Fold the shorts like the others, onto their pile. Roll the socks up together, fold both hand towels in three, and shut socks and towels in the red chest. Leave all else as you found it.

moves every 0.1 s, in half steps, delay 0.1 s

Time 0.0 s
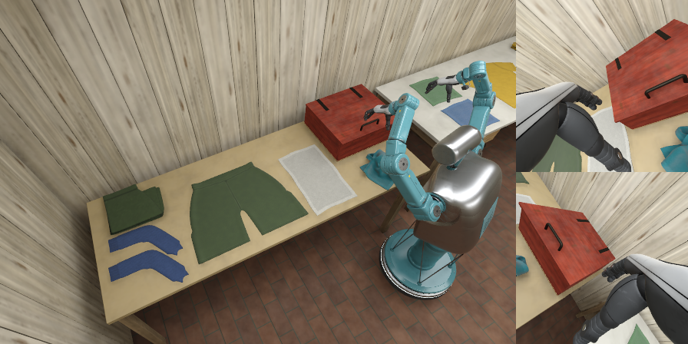C552 R730776591500600500429500570096t515488623i521606624m504606625e793782587 L640778545500600500572500430096t515512623i521394624m504394625e638767468

hold
R500496500 L502496500
R502488498e502488498 L502486498e497500508
R504476496e505476494 L502474496e497496512
R504464496e505466494 L502464496e501484510
R502456498e503460494 L502456498500500502500e507476511
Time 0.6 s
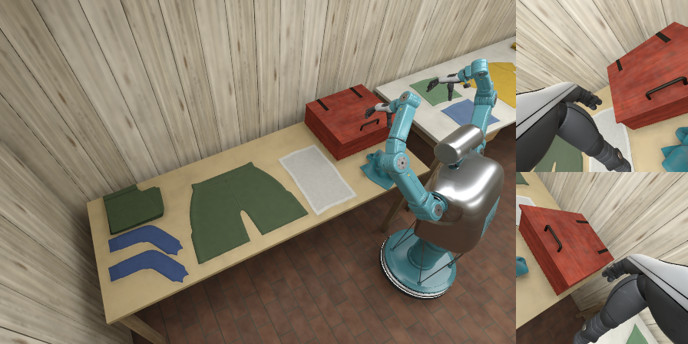C552 R731772590500600500429500570096t515488623i521606624m504606625e793780586 L641774545500600500572500430096t515512623i521394624m504394625e638766469

R500448498502500500500e499454492 L502448498e513468509
R500444498e495452491 L502444498e517466510
R500448500e497454494 L500448500e517466508
R500454500e501458494 L500454502e514466503
R500454500e501458494 L500456502e514464503
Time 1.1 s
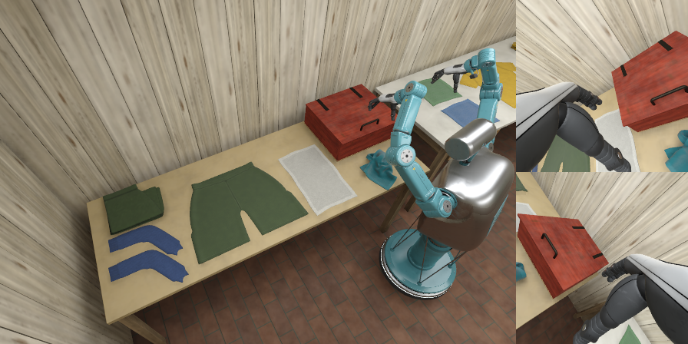C552 R731758590500600501429499570096t515488623i521606624m504606625e792767584 L641760544499600500572501430096t515512623i521394624m504394625e641758472

R500454500e501458494 L500456500e514464501
R500456500e501458494 L500456500e514464501
R500454502e501458494 L500454500e516462501
R500456502e501458494 L498454502e516462501
R498458500e501458494 L498458502e514464501
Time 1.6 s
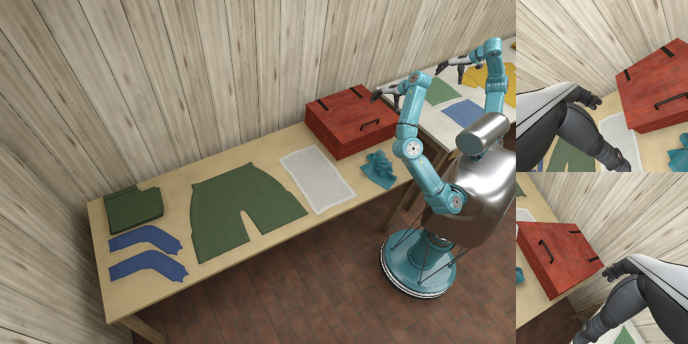C552 R731745590500600501429499570096t515488623i521606624m504606625e792755582 L641748544499600500572500430096t515512623i521394624m504394625e646747473

R498456500e499458494 L500458502e514464501
R498456502e499458494 L498456500e514464503
R500456502e499458494 L498454500e516462503
R498458502e499458494 L500458502e516464503
R498460502e499460494 L500460504e514466505
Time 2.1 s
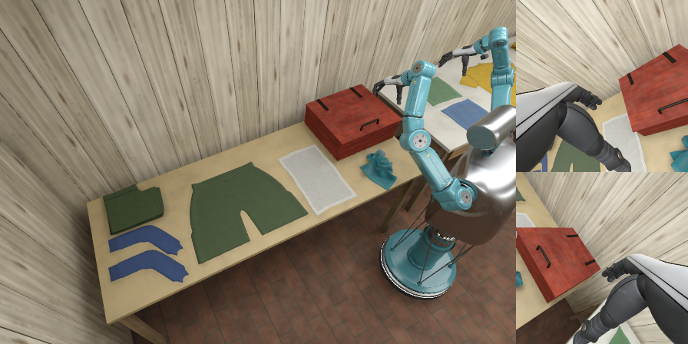C552 R731733590500600501429499570096t515488623i521606624m504606625e792743581 L641736544499600500571500430096t515512623i521394624m504394625e650737473

R498464502e502462496 L498464502e512468505
R498470502498500500500e504466496 L498472502e506474505
R498480502e502476498 L498482502500500498500e503486506
R498492502 L498492504e503498508
L498500502
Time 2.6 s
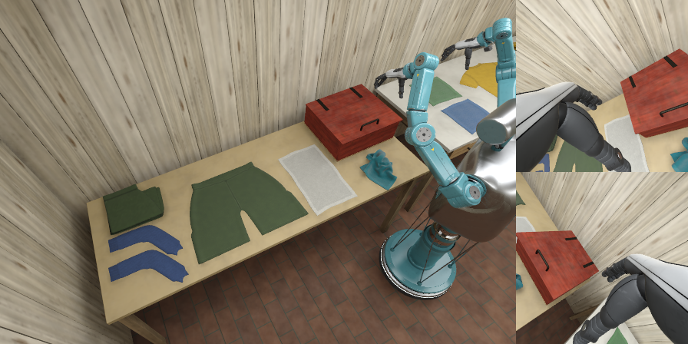C552 R730726591500600500429500570096t515488623i521606624m504606625e792734580 L640728545500600500571500430096t515512623i521394624m504394625e653730475

hold
hold
hold
L497506488500496500500
L492514473500490500500e468508473
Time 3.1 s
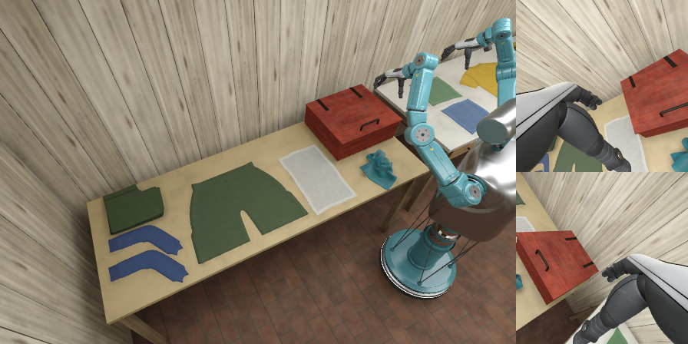C552 R730726591500600500429500570096t515488623i521606624m504606625e792734580 L640729545500600500572500430096t515512623i521394624m504394625e653730475

L486524455500484500500e454508456
L483532440498480498500e449508443
L482538432498478496500e448506431
L482540428498476496500e453500421
L482542426498476498500e461496416
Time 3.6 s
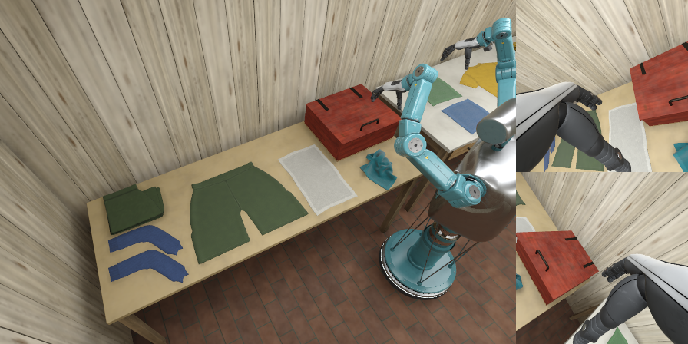C552 R730726591500600500429500570096t515488623i521606624m504606625e792734580 L636737531501600500582499443096t515512623i521394624m504394625e641733463

R500500500 L481542426498476498500e472490413
L481542426498476496500e480488412
L481540426498476496500e488486415
L481540426498476496500e494486415
L481540426498476498500e502484414
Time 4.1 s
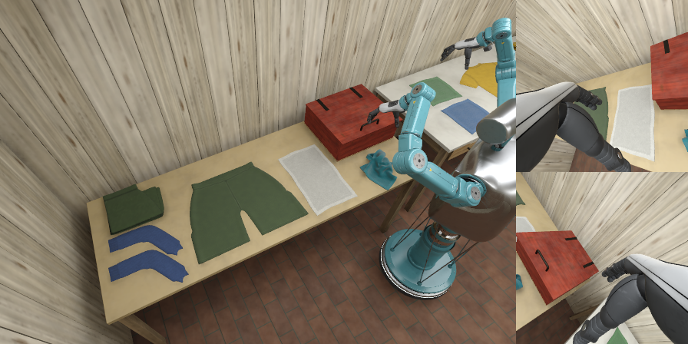C552 R730726591500600500429500570096t515488623i521606624m504606625e792734580 L631749511504600499593496463096t515512623i521394624m504394625e633730440

L482542426498476498500e507486418
L482542426498476496500e505498426
L481542426498474496500e496516435
L481542426498474498500e491526441
L481542426498476498500
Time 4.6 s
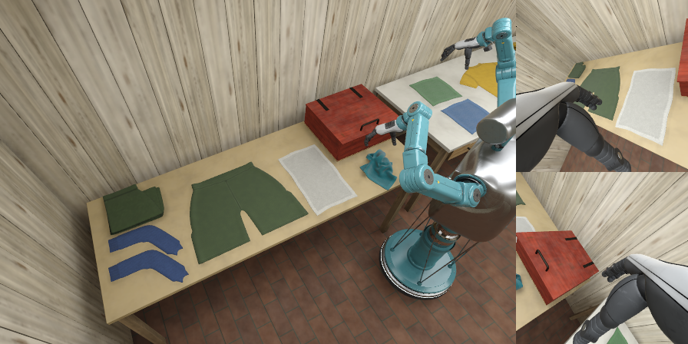C552 R730726591500600500429500570096t515488623i521606624m504606625e792734580 L626760491506600500599494486096t515512623i521394624m504394625e633729419

L480540428498476498500
L482540432498478498500
L483536438498480498500
L487528449498484498500
L491520463498488498500
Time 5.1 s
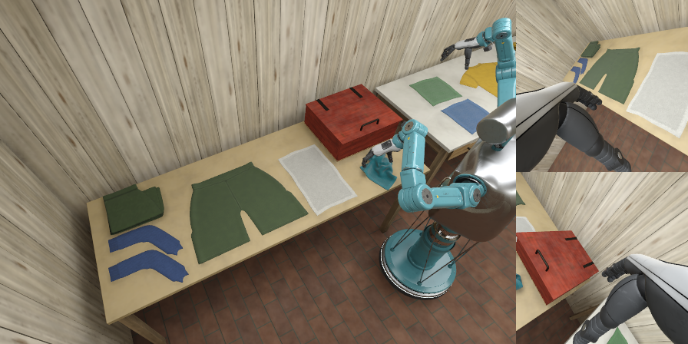C552 R730726591500600500429500570096t515488623i521606624m504606625e792734580 L621771472508600501599492506096t515512623i521394624m504394625e631739405

L496510482500494500500
hold
hold
hold
B500500504
B500500516
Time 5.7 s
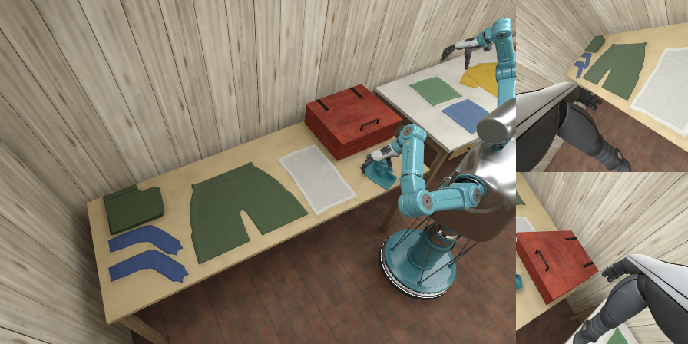C552 R730726591500600500429500570096t515488623i521606624m504606625e792734580 L620773469508600501599492510096t515512623i521394624m504394625e631742401

B500500532
B500500547
B500500558
B500500564
B500500567
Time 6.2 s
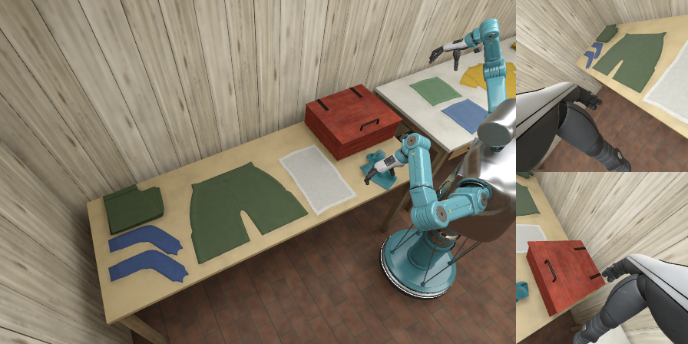C552 R716726588500600500421500561096t515488623i521606624m504606625e776734584 L620772454508600502597492521096t515512623i521394624m504394625e640742386

B500500564
B500500557
B500500546
B500500532
B500500516
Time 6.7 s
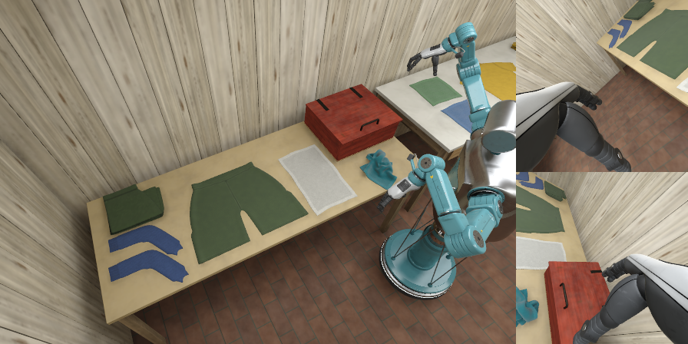C552 R685726575500600500408500540096t515488623i521606624m504606625e747734587 L625773422507600504589491545096t515512623i521394624m504394625e660742363

B501501503
B504504498
B508507499
B512511500
B515514500
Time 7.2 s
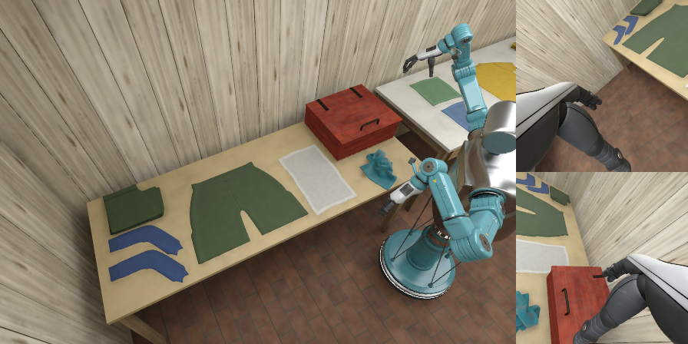C552 R680726573500600500407500537096t515488623i521606624m504606625e741734586 L625772418507600504588492547096t515512623i521394624m504394625e661742360

B519518500
B523521501
B526524501
B529526500
B532529500
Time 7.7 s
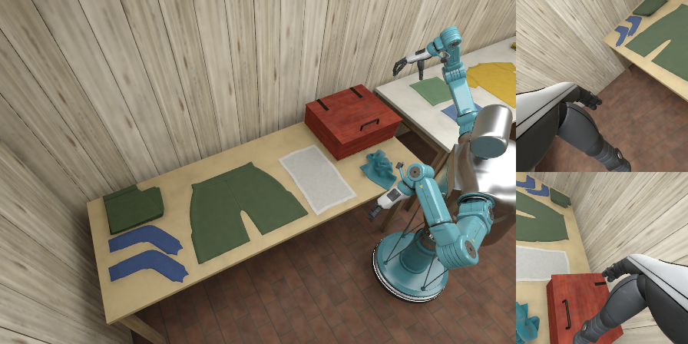C552 R665726567500600500407500537096t515488623i521606624m504606625e727734581 L610772412507600504588492548096t515512623i521394624m504394625e647742354

B534532500
B537535500
L498502498 B540537500
B543539500
B545541500
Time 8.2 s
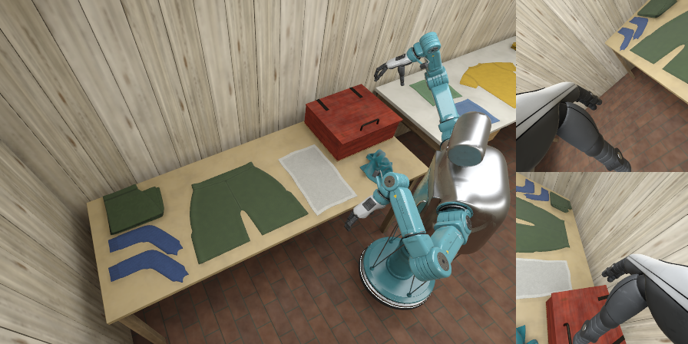C552 R640726557500600500407500537096t515488623i521606624m504606625e702734571 L585772402507600504588492547096t515512623i521394624m504394625e621742344

B547543500
B548545500
B549546500
B551547500
B552548500
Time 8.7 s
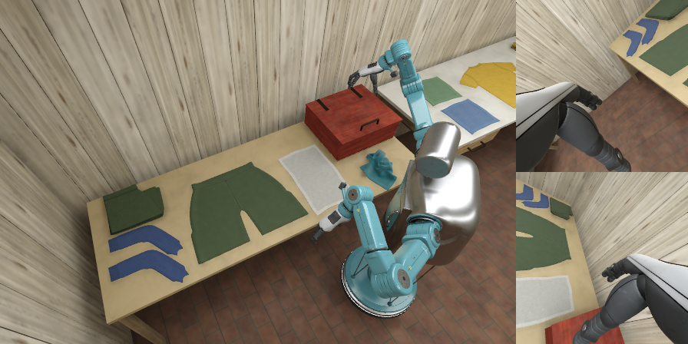C552 R607726545500600500407500537096t515488623i521606624m504606625e668734558 L552773390507600504588492547096t515512623i521394624m504394625e588742331

B553549500
B554549500
B554549500
B553549500
B553549500
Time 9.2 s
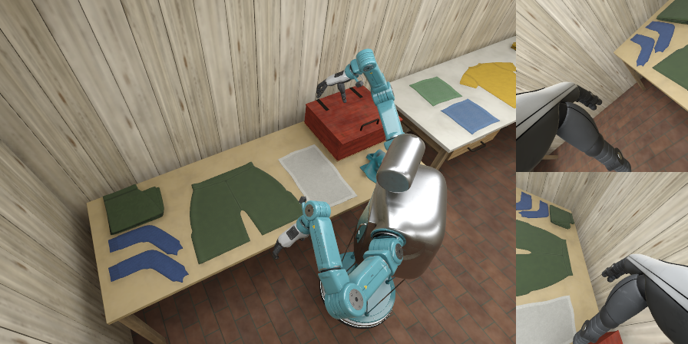C552 R573726532500600500407500537096t515488623i521606624m504606625e631734544 L518773377507600504588492547096t515512623i521394624m504394625e550742317

B553549500
B552548500
B551547500
B550546500
B548545500
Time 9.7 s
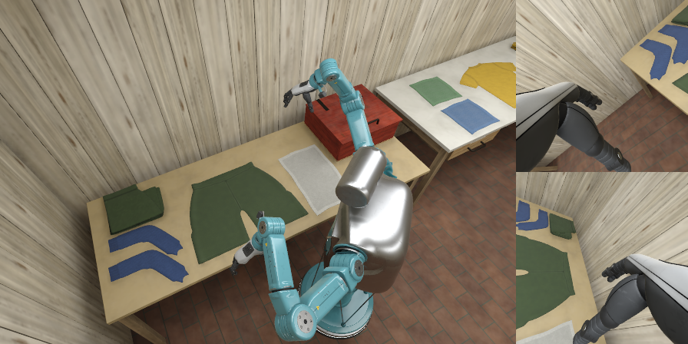C552 R532726516500600500407500537096t515488623i521606624m504606625e593734530 L477773361507600504588491547096t515512623i521394624m504394625e513742303

B546543500
B545541500
B543539500
B540537500
B537534500
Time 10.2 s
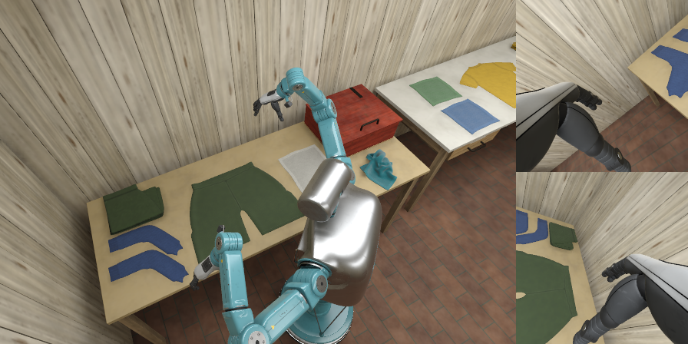C552 R499726504500600500407500537096t515488623i521606624m504606625e561734517 L444773349507600504588491547096t515512623i521394624m504394625e481742291

B534532500
B532529500
B529526500
B525523500
B522521500
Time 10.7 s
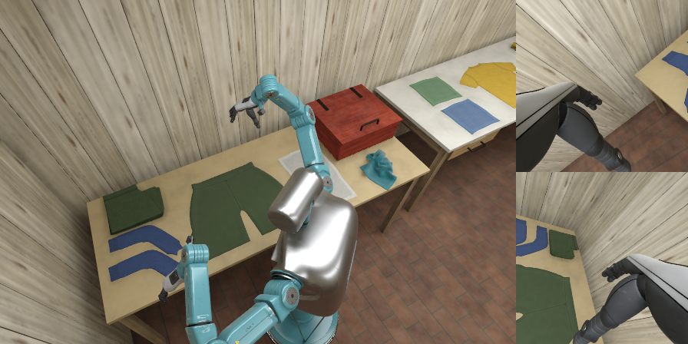C552 R475726495500600500407500537096t515488623i521606624m504606625e537734508 L420773340507600504588491547096t515512623i521394624m504394625e457742281

B518517500
B515514500
B511511500
B508507500
B504503500
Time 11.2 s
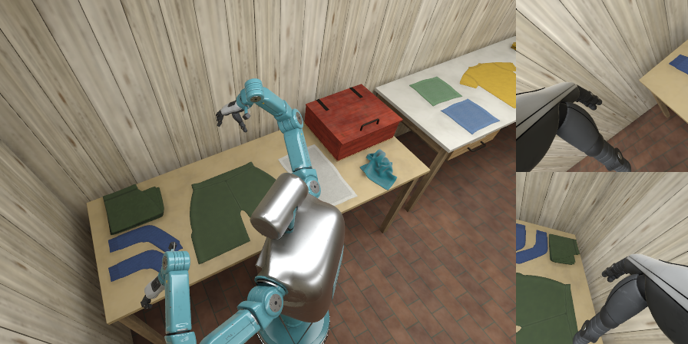C552 R463726490500600500407500537096t515488623i521606624m504606625e525734503 L408773335507600504588491547096t515512623i521394624m504394625e445742277

hold
hold
hold
hold
hold
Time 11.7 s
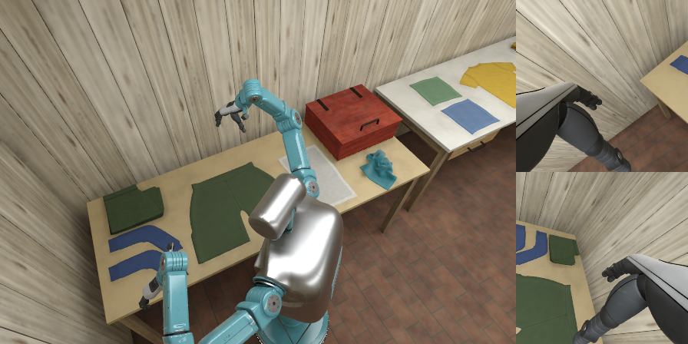C552 R462726490500600500407500537096t515488623i521606624m504606625e524734503 L407772335507600504588492547096t515512623i521394624m504394625e443742276

hold
hold
R500504500 L500504500e494512501
R498518502e496518502 L498518500e484536505
R496534502e494534503 L496536502e484548503
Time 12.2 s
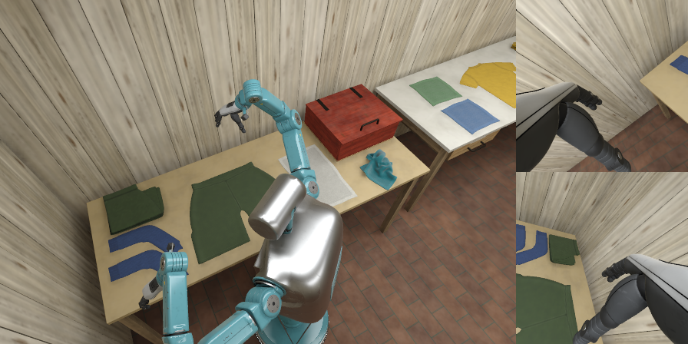C552 R462726489500600500407500537096t515488623i521606624m504606625e524734503 L407773334507600504588492547096t515512623i521394624m504394625e443743276

R494548501e495544508 L496548502e488550501
R496556502e501548510 L498554500e494546497
R500552500e501544508 L500550500e496542498
R502546500e499542506 L502546500500500498500e494542499
R500540498e498540504 L500542500e494540499
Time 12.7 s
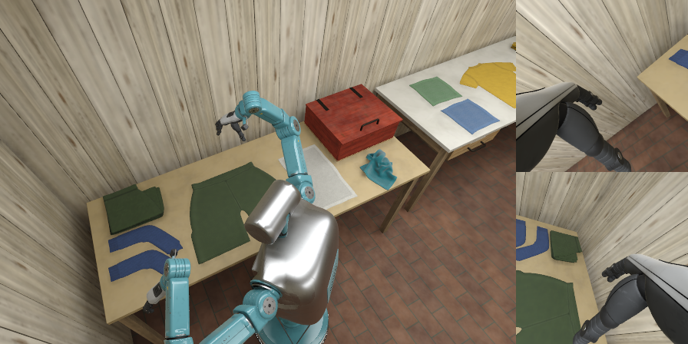C552 R461740490500600500407500537096t515488623i521606624m504606625e523746505 L406786335507600504588492547096t515512623i521394624m504394625e440756276

R502538498e498538504 L500540498500500500500e496540500
R504530498e496534502 L502528498e496536500
R506514499e496520500 L504514498e498522500
Re498504498 L504502500
hold
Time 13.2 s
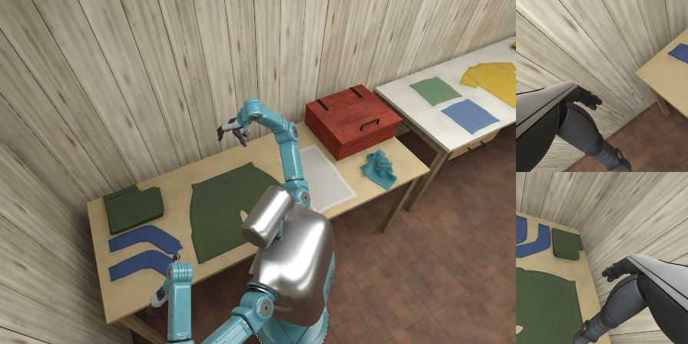C552 R462747490500600500407500537096t515488623i521606624m504606625e522755506 L407794334508600504588491547096t515512623i521394624m504394625e439766276

hold
L498502500500500500500
L498502500
hold
R496502498496502502500
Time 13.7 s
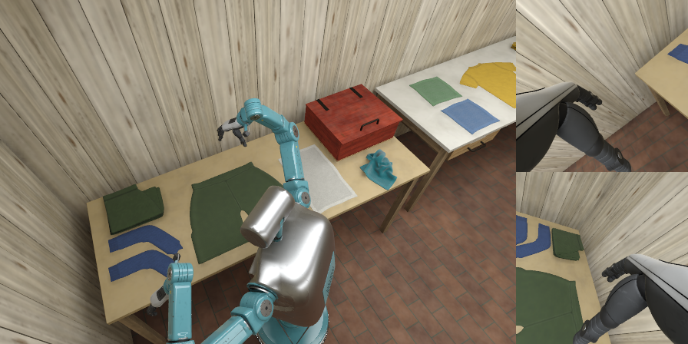C552 R462747489500600500407500537096t515488623i521606624m504606625e523755506 L407794334507600504588491547096t515512623i521394624m504394625e439765276

R491506493492502503500
R485510489488504503500
R479514484482506504500
R474516478475506506500
R470518473467508507500e501514508
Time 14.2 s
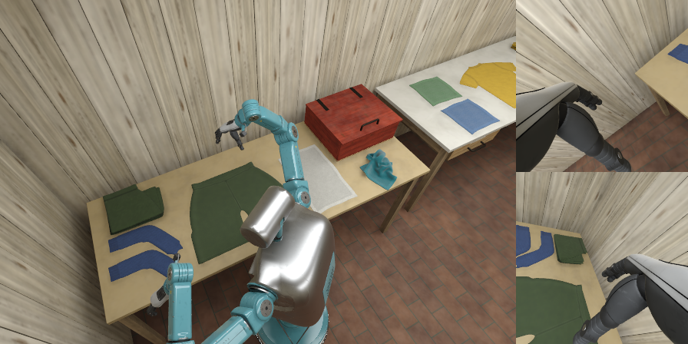C552 R459749487497600491408501540096t515488623i521606624m504606625e522756507 L407794334507600504588491547096t515512623i521394624m504394625e439765276

R467520469461512507500e503516508
R465522465455514506500e501520510
R463522461449516504500e499522510
R464520457444520501500
R464518455436522498500
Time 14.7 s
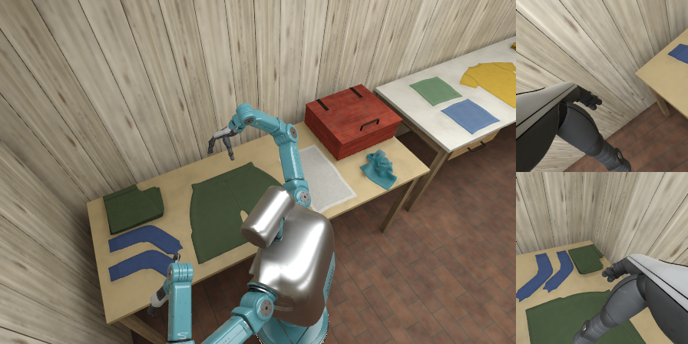C552 R448754475488587452414515549096t515488623i521606624m504606625e522761509 L407794334508600504588491547096t515512623i521394624m504394625e439765276

R464516453428524494500
R464512455423528489500
R466508457417532483500e507528511
R467504463410532476500
R466500471404534469500
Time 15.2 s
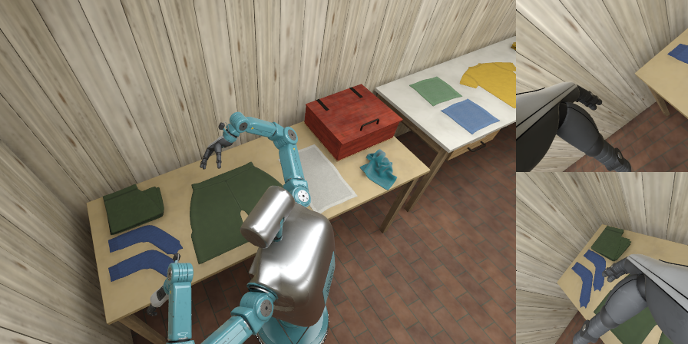C552 R438755461475538411430557543096t515488623i521606624m504606625e521769512 L407794334507600504588491547096t515512623i521394624m504394625e439765276

R464496479401534463500
R463492489395534457500
R460490500388534450500
R455486514378532445500
R449482532372532444500
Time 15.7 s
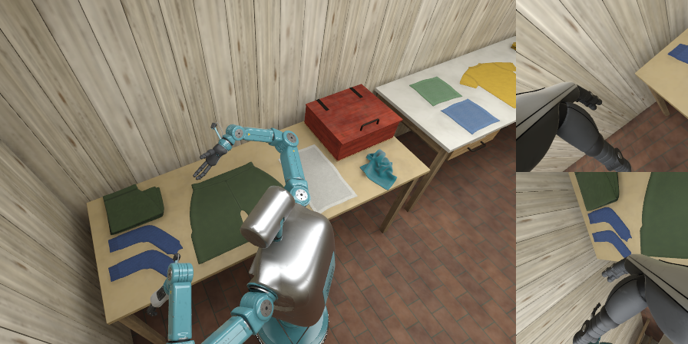C552 R427751458446464424467592480096t515488623i521606624m504606625e523778514 L407794334507600504588491547096t515512623i521394624m504394625e439765276

R446480547368530446500
R442482563370526452500
R443486575377526461500
R444496585383528465500
R448508592388528470500
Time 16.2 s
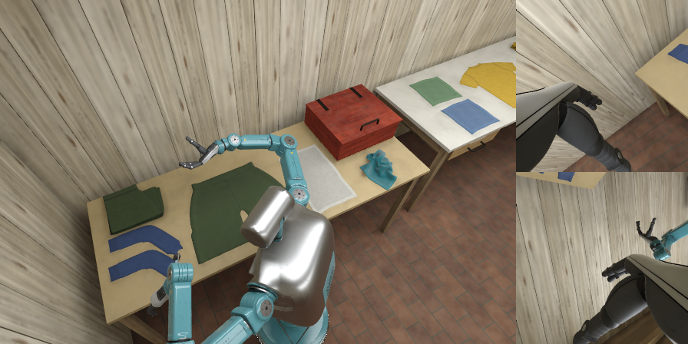C552 R411746477414449503481526405096t515488623i521606624m504606625e523785515 L407794334507600504588491547096t515512623i521394624m504394625e439765276

R449526596394530472500
R455546596400532473500
R461564595406534472500
R468582591410536470500
R474598584414538468500e472526494
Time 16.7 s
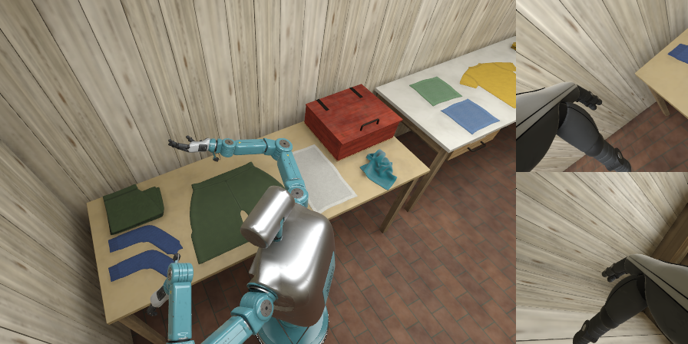C552 R399759505416504555451448429096t515488623i521606624m504606625e518791515 L407794334507600504588491547096t515512623i521394624m504394625e439765276

R481612575421538467500e469532491
R491624561427536463500e467534489
R498628548433534460500e471528489
R505632533437530458500e469530487
R513628515442524457500e471532485
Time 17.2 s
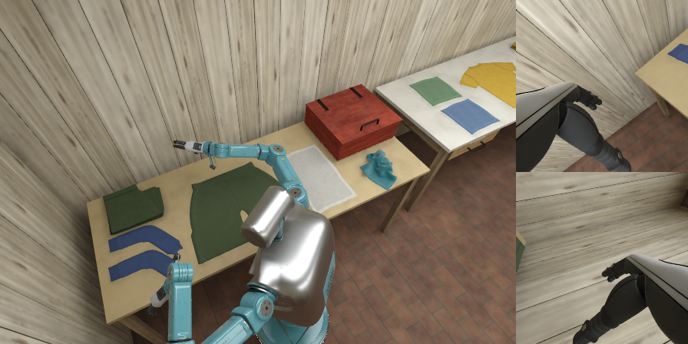C552 R397794522448568553418443493096t515488623i521606624m504606625e510799513 L407794334507600504588491547096t515512623i521394624m504394625e439765276

R518620500448518457500e473532486
R523608490453514460500e475530486
R524598482457510464500e479530486
R522582476463506469500e481524486
R522566474468504473500e485520487
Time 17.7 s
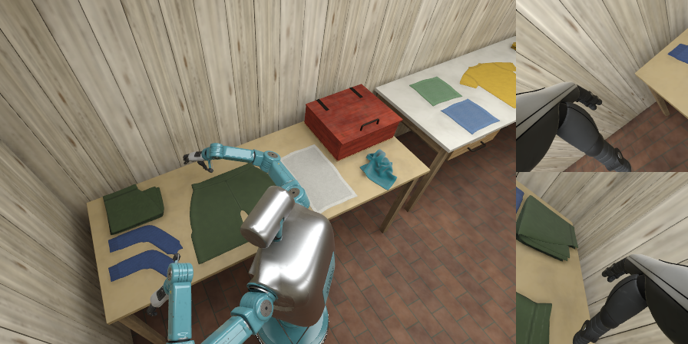C552 R403823519481596522406476523096t515488623i521606624m504606625e503807509 L407794334507600504588491547096t515512623i521394624m504394625e439766276

R520548478474502478500e489516489
R514536483481500484500e491512493
R509522489489500491500e494508495
R505508494494500495500
hold
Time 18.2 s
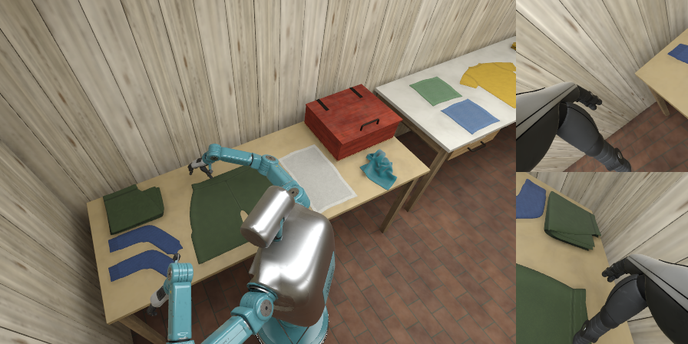C552 R408836513500600500404500528096t515488623i521606624m504606625e500811506 L407794334507600504588491547096t515512623i521394624m504394625e439765276

R500500500
hold
Lm500501500
Rt500506501i500494501m500494500 L500500502500502500500t500494501i500506501m500506500
R498502500t500511501i500489501m500488500 L499502506500506500500t500489501i500511501m500512500
R498502502t500511501i500488501m500488500 L499504510500510502500t500488501i500512501m500512500
R498504502t500512500i500488500m500488500 L499506514500514502500t500488500i500512500m500512500
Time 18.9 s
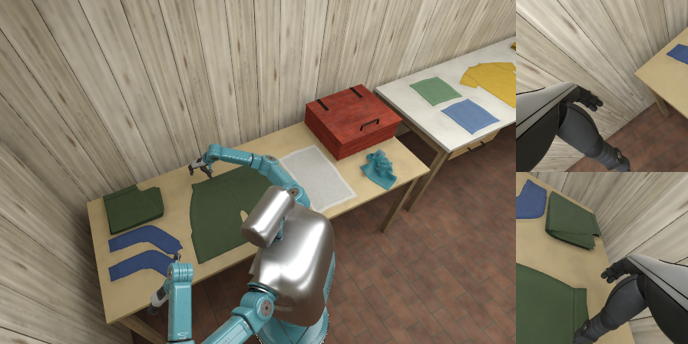C552 R408836513500600500404500527090t515494624i521599626m504600625e500811506 L407794335508600504588491546090t515506624i521401626m504400625e439765276

R498504502500498500500t500512500i500489500m500488500 L496508518500518502500t500488500i500511500m500512500
R498506502t500512500i500490500m500488500 L496510522500522500500t500488500i500510500m500512500
R496506502500498500500t500512500i500489500m500488500 L498512528500526500500t500488500i500511500m500512500
R496506504t500505500i500497500m500499500 L497514532502528502500t500495500i500503500m500501500
R496508504502498500500t501518498i500489499m500495499 L497516534502532504500t501482498i500511499m500505499
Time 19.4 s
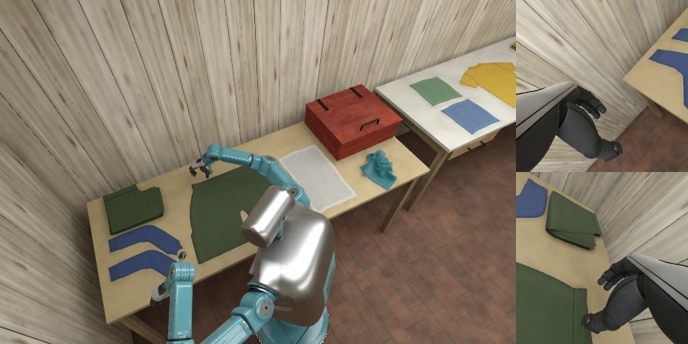C552 R408837513500600500403500526053t515513625i521581626m504581625e500812506 L406796340507600502595492529052t515487625i521419626m504420625e438766277

R496508504t500501500i500497500m500497500 L497518534502536502500t500499500i500503500m500503500
R496508504500498500500t500507499i500493499m500495499 L499518536502536502500t500493499i500507499m500505499
R496508504500496500500t499495500i500502500m500499500 L499518538502536502500t499505500i500498500m500501500
R494508503 L499520538500536502500
R494508503500498500500 L499522536500536502500e496504504
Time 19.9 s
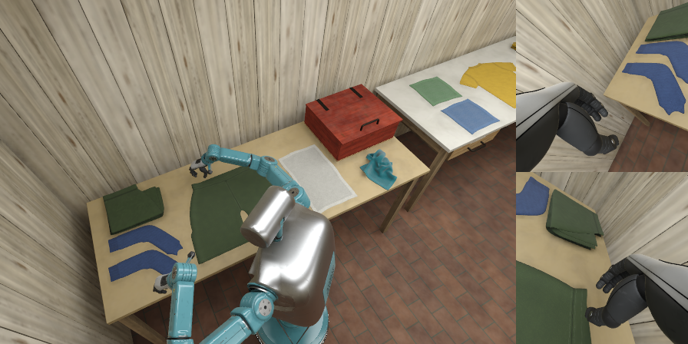C552 R406839514500600500403500524038t515522624i521573625m504576625e499812505 L406801350506600501600495497037t515478624i521427625m504425625e436768277

R494508503500498500500 L499522536502536502500e498506498
R496508504500498500500 L499520536502536502500
R496508502500498500500 L501522534502536502500
R496510502500498500500 L501522536502536504500
R496510504500498500500 L501524536502536504500
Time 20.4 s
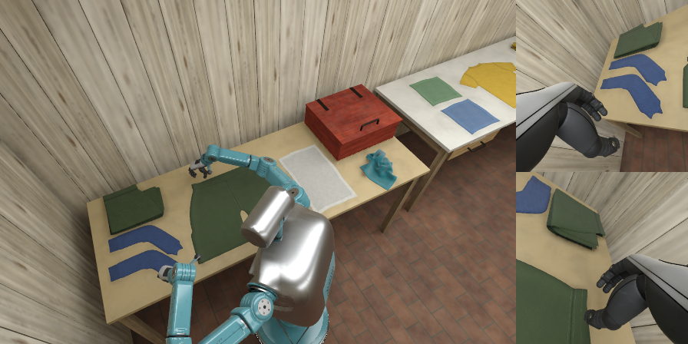C552 R405841515500600500402500522043t515518624i521576625m504576625e498813505 L405807360504600500593496464042t515482624i521424625m504424625e434770278

R495508506500498500500 L501524536502536502500
R496508504500498500500 L501524534502536502500
R494508503500498500500 L501524534500536502500
R494508503500498500500 L503524534500536502500
R496508504500498500500 L503526534502536502500e489506511
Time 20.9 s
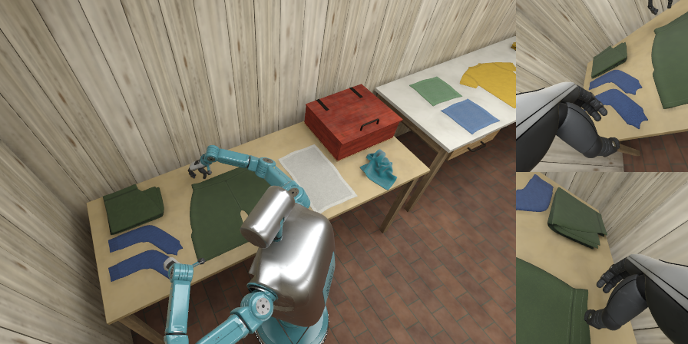C552 R404844516500600500402500520043t515518624i521576625m504576625e497813504 L406813369501600500576499435042t515482624i521424625m504424625e431773281

R496508504500498500500 L503526534502536502500e489502513
R496508504500496500500 L503526534500536502500
R494510503 L503526534500536500500
R494510503 L505528535502536500500
R496508502500498500500 L505528535502538500500
